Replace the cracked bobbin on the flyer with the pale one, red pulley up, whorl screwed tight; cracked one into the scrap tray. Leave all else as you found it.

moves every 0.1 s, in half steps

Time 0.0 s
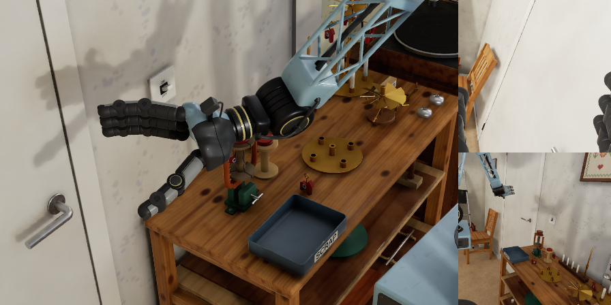C537 R454687499408510462462463584152t500408676i530590678m500590678r470590678e593594511

hold
R504502507497502497500t500503500i500497500m500497500r500497500
R507506517491504492500t500507500i500493500m500493500r500493500
R515512535481508481500t500510500i500490500m500490500r500490500
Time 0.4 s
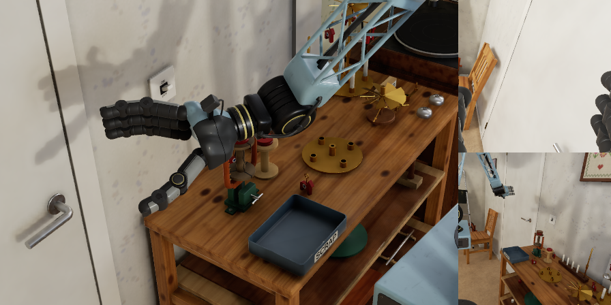C537 R455688501408511463462467586148t500413677i530585679m500585679r470585679e594593511

R522520556473512469500t500510499i500490499m500490499r500490499
R529524571467516462500t500509499i500490499m500490499r500490499
R531526576464518461500t500507500i500490500m500490500r500490500
R530528579462520460500t500507500i500490500m500490500r500490500
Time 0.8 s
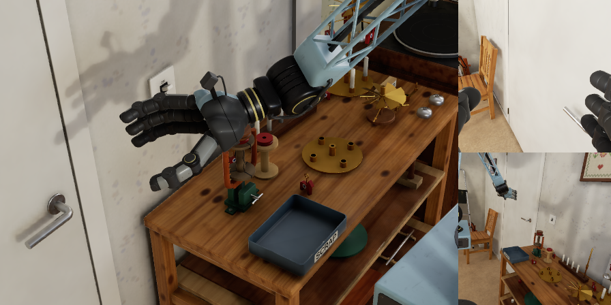C537 R460693515409527469467498595125t500423676i530571678m500571678r470571678e600593510

R530526579462524460500t500507500i500489500m500489500r500489500
R531526576464526461500t500507500i500489500m500489500r500489500
R531526576467528462500t500508499i500489500m500489500r500489500
R528526575467528462500t500508499i500489500m500489500r500489500
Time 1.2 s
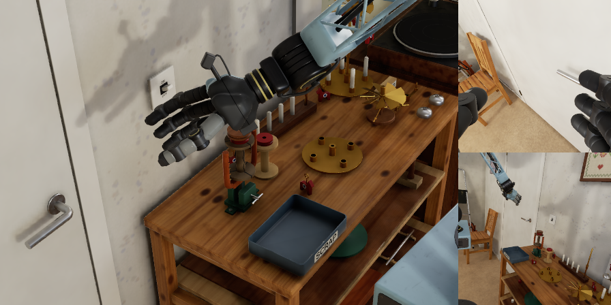C537 R466699531413544476488529595103t500432676i530558678m500558678r470558678e604592509

R528526575467530464500t500509500i500495500m500495500r500495500
R529526571468532466500t500509500i500495500m500495500r500495500
R527526571469536468500t500510500i500496500m500496500r500496500
R527526571471536469500t500501500i500499500m500499500r500499500
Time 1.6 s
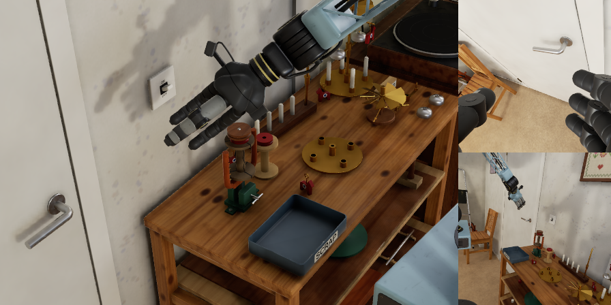C537 R472705545420558483518549585087t500442676i530552678m500552678r470552678e605592510

R527526571474538471500t500505500i500496500m500496500r500496500
R527526571474540473500t500499500i500499500m500499500r500499500
R526526569474540473500t500503500
R526524569475542474500t500505500
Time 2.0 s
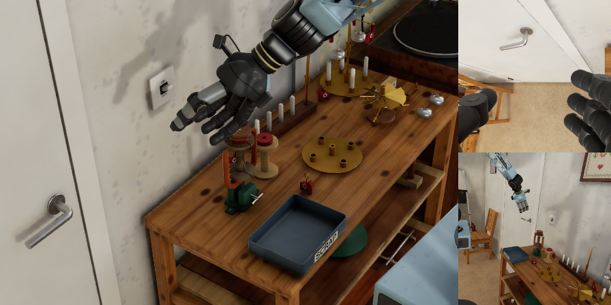C537 R478710560429570492549557567084t500443676i530550678m500550678r470550678e603592512

R526526567477542476500
R526526567480544477500t500506500i500497500m500497500r500497500
R526526569481546479500t500500499i500500501m500500501r500500501
R526526569481548481500t500501500i500501500m500501500r500501500
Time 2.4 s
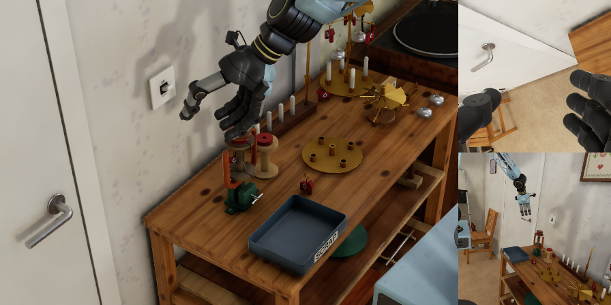C537 R483716574439580501573555539079t500447676i530550678m500550678r470550678e600593515

R529528571483548480500i500501500m500501500r500501500
R527528571484550482500e466506511
R528528573486552482500
R529530577486558483500
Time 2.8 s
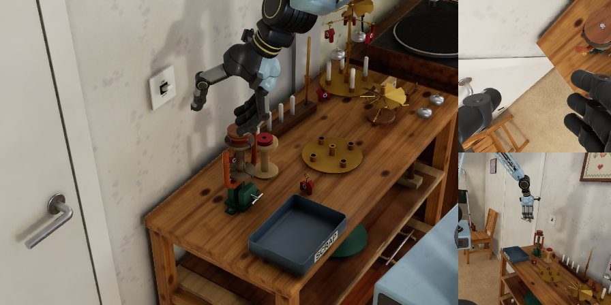C537 R488720585449586508586550512079t500448676i530550678m500550678r470550678e595594518

R531532584488562483500
R530532579491560486500
R528530573494558487500
R526528567494554487500
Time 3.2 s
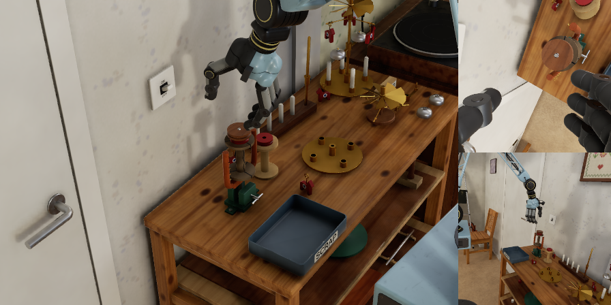C537 R495727604466592521586539468079t500448676i530550678m500550678r470550678e585596521

R519522553495542491500
R513514534498528494500
R507506515
hold
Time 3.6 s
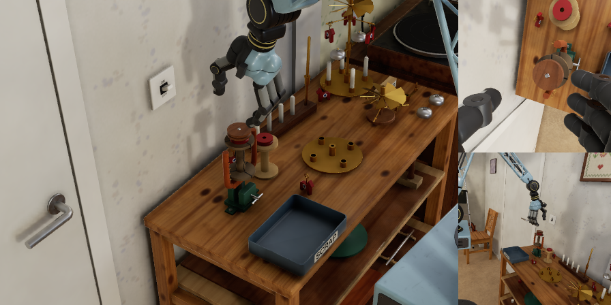C537 R498730610473593524581535453079t500448676i530550678m500550678r470550678e578598522

hold
hold
R500500500499500498500
R499506503496500495500t500504500i500496500m500496500r500496500
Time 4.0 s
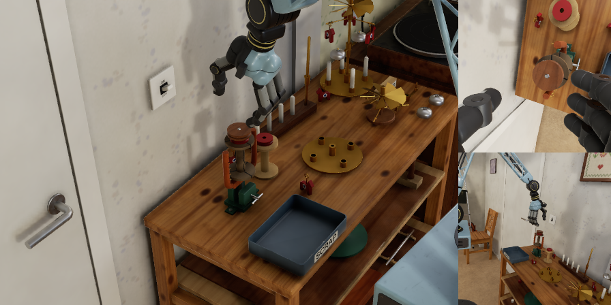C537 R498730610474593524581535453079t500448676i530550678m500550678r470550678e578598522

R497516505491500492500t500503500i500498500m500498500r500498500
R496532508485500486500t500512499i500494500m500494500r500494500
R497544511481500479500t500502500i500498500m500498500r500498500
R494552514477500474500t500506500i500496500m500496500r500496500
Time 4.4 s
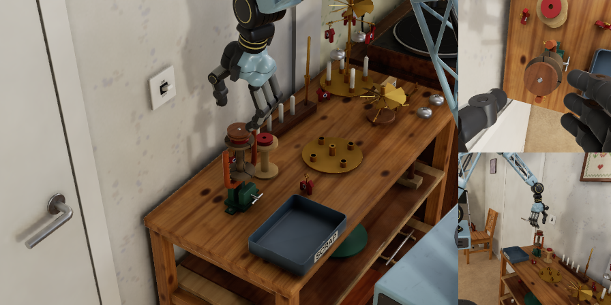C537 R498736611483597516584523450068t500455676i530546678m500546678r470546678e569602526

R492554515477500474500t500498500i500499500m500499500r500499500
R494552514480500477500t500498500
R497548509484500484500
R499538504491500490500
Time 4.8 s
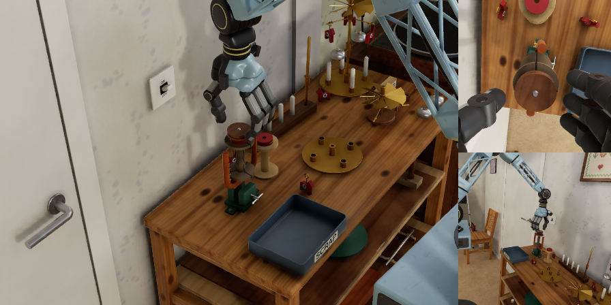C537 R497747613499600501586501449068t500453676i530545678m500545678r470545678e554611535

R501530502
R500522500
R500516500
hold
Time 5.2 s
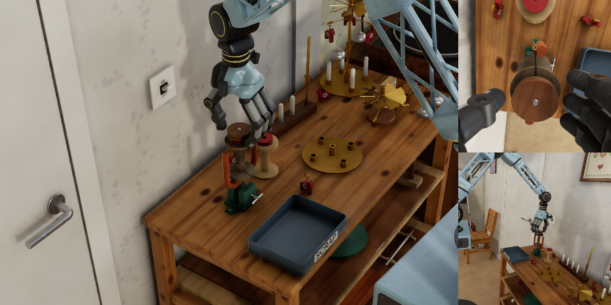C537 R497751614500600500586500449069t500453676i530545678m500545678r470545678e550614537

hold
hold
Rt500502500i500498500m500498500r500498500
Rt500505500i500495500m500495500r500495500
hold
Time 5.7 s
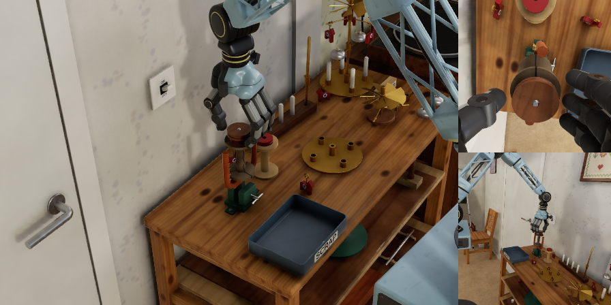C537 R497751614500600500586500449066t500454676i530543678m500543678r470543678e550614537

Rt500505500i500495500m500495500r500495500
Rt500505500i500495500m500495500r500495500
Rt500505500i500495500m500495500r500495500
Rt500505500i500495500m500495500r500495500
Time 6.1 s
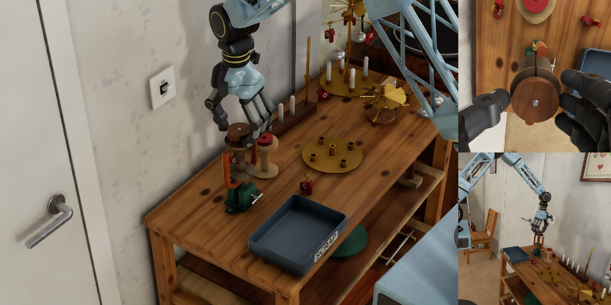C537 R497751614500600500586500449055t500460676i530538678m500538678r470538678e550614537

Rt500505500i500494500m500499500r500494500
Rt500501500i500494500r500494500
Rt500499500i500494500r500494500
Rt500499500i500494500r500494500
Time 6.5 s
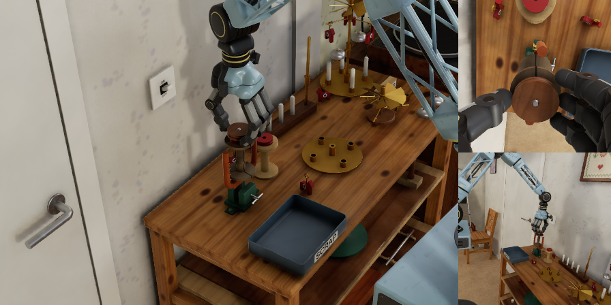C537 R497751614500600500586500449053t500461676i530531678m500538679r470531678e550614537

Ri500494500r500494500
Ri500494500r500494500
Ri500494500r500494500
Ri500494500r500494500
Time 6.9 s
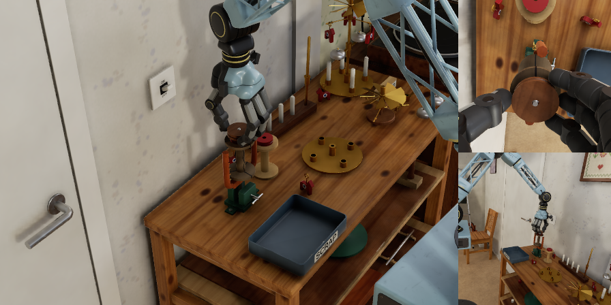C537 R497751614500600500586500449054t500461676i530524678m500538679r470524678e550614537

Ri500494500r500499500
R500500500i500499500r500499500
Rt500510498i500496498m500494499r500494498
Rt500520494i500491496m500489497r500489496
Rt500527492i500487495m500485497r500485495
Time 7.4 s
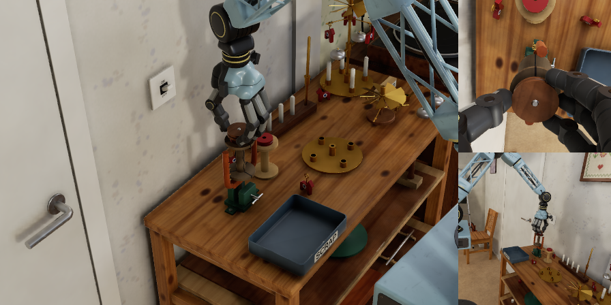C537 R497752614500600500586500449050t500463675i530520678m500537678r470521678e550614537

Rr500487495
Rt500526492i500486495m500484496
Rt500520494i500489496m500487497r500491497
Rt500517496i500490497m500488498r500492498
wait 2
R500498500500460500500
R500498500500420500500
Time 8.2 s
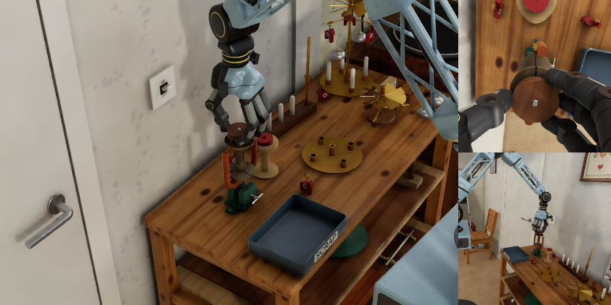C537 R497752614500600500586500450049t500464675i530520678m500536678r470519678e551614538

R500500500500398500500t500520494r500492497
R501500502500396500500t500522494i500488496m500487497r500491497
R501498502500396500500t500519494i500490496m500488497r500492497
R501498502500396500500t500522494i500488496m500487497r500491497
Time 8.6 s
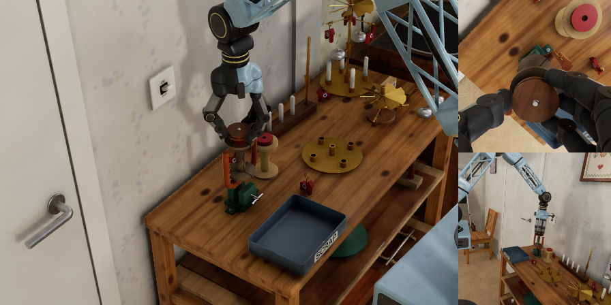C537 R497752613500600500597500525049t500464675i530520678m500536678r470519678e556612543

R501498502500398500500t500525492i500487495m500485496r500489496
R501498502500398500500t500526492
R501498502500398500500
R501498502500398500500
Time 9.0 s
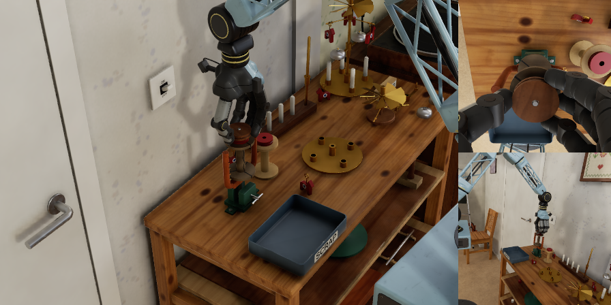C537 R497751613501600500556500583049t500464675i530520678m500536678r470519678e561612548

R501498502500398500500
R501498502500396500500
R499498503500396500500
R499498503500398500500
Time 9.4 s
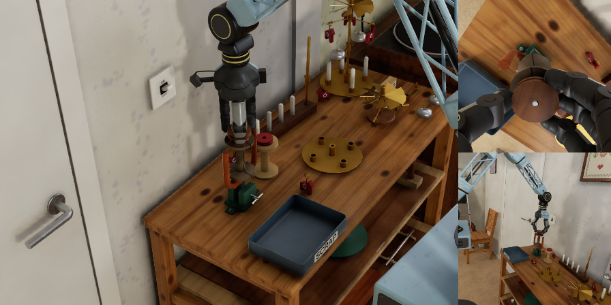C537 R497751613501600500488500599049t500464675i530520678m500536678r470519678e565612552

R499498503500398500500
R499498503500398500500
R499498503500398500500e529504533
R499498503500398500500
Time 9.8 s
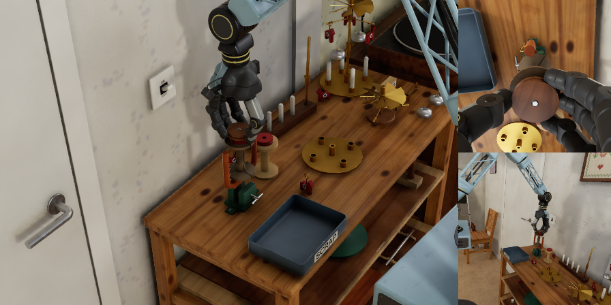C537 R497751613501600500426500567049t500464675i530520678m500536678r470519678e570612558

R499498503500398500500
R499498503500398500500
R499498503500398500500
R499498503500396500500
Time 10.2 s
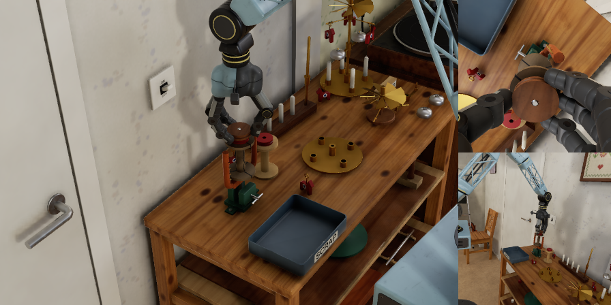C537 R497751613500600500400500502049t500464675i530520678m500536678r470519678e575613564

R499498503500396500500
R499498503500398500500
R498498501500398500500
R498498501500398500500
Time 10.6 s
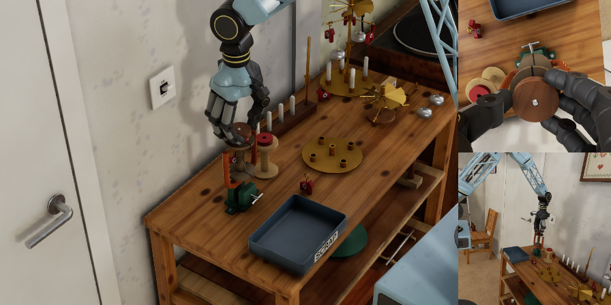C537 R497751613500600500424500436049t500464675i530520678m500536678r470519678e581615569

R498500501500398500500e532518540
R500498500500398500500
R500498500500398500500
R500500500500398500500
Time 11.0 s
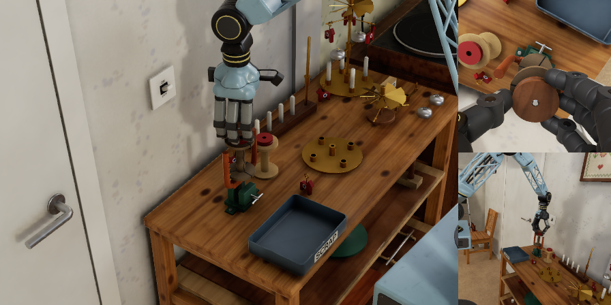C537 R497751613500600500485500401049t500464675i530520678m500536678r470519678e587619577

R500498500499398498500
R501500502500398500500
R501500502500396500500
R502498499500396500500
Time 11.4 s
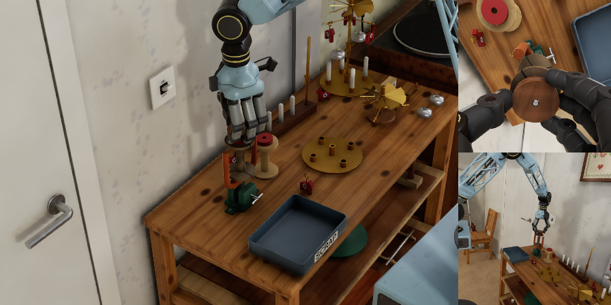C537 R497751613500600500554500416049t500464675i530520678m500536678r470519678e592623585

R501500502500398500500
R503500501500406500500
R503498501500438500500
R503500501500474500500
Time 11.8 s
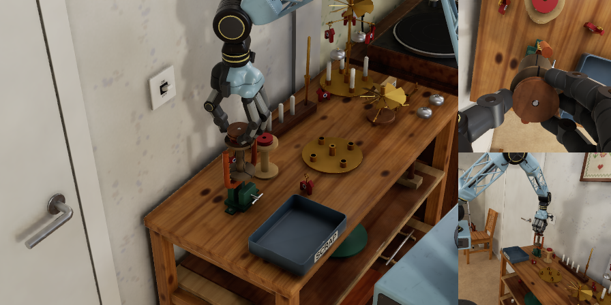C537 R496751613500600500591500460049t500464675i530520678m500536678r470519678e597629592

hold
hold
Rt500499499i500509500m500509500r500509500
Rt500484500i500507499m500512500r500507499
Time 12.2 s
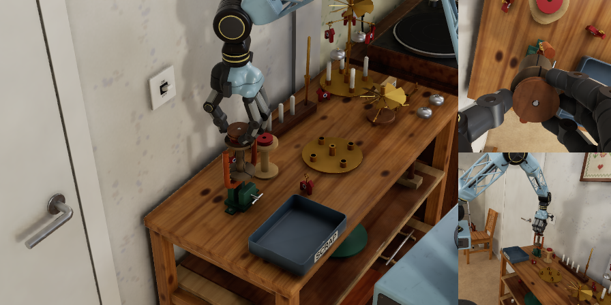C537 R496751613500600500594500465053t500463675i530523678m500540678r470522678e597629592

R503500501t500480499i500506498m500512500r500506498
Rt500479499i500508499r500507498
Rt500497500i500507501m500499500r500509500
Rt500506501i500505502r500507502
